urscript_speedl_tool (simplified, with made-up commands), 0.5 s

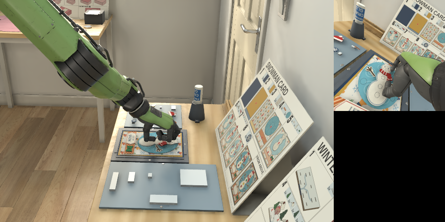R -3 628 1036, 4 99 9, 100 -5 2, 20, tips 17 22 106, 17 72 108, 6 44 74, -10 40 66. Base. Camera 645, 1 45 89, 100 -2 0

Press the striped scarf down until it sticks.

speedl(in_tool([0.008, -0.026, -0.014, 0.02, 0.04, -0.11]), a=5)
rq_move(201)
set_thumb([0.000, 0.000, 0.000])
set_index([0.000, 0.000, 0.000])
set_middle([0.000, 0.000, 0.000])
set_ring([0.000, 0.000, 0.000])
set_base([0.000, 0.000, 0.000])
